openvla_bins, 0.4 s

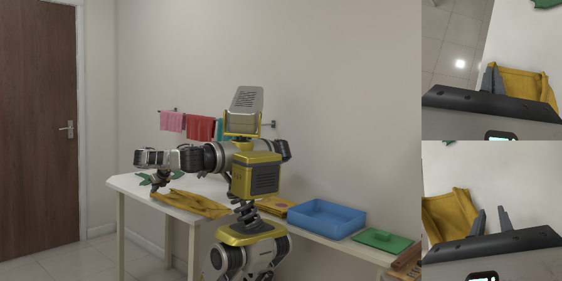R -52 199 2119, -42 73 53, 72 -8 69, 28. L -306 269 2019, -43 72 54, 72 -8 69, 3. Base. Camera 649, 4 -99 -16

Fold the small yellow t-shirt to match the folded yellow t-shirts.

128 128 128 128 128 128 64 145 115 142 119 126 137 0 128 128 128
